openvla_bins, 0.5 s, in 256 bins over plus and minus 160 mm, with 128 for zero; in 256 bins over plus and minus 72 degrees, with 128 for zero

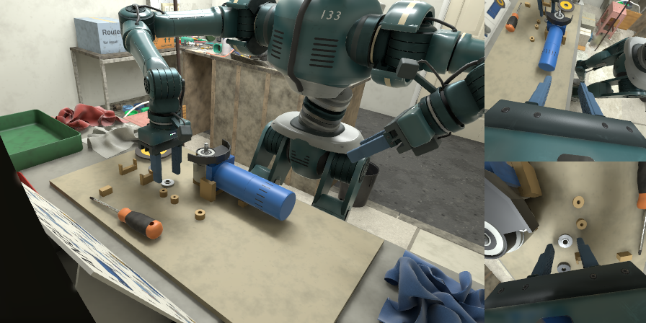R -174 26 761, -7 88 47, -62 33 -71, 44. L 213 -21 581, -60 38 70, 62 -33 71, 52. Base. Camera 438, 7 -88 -47

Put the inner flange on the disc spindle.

127 140 134 128 128 128 102 128 128 128 128 128 128 120 128 128 128
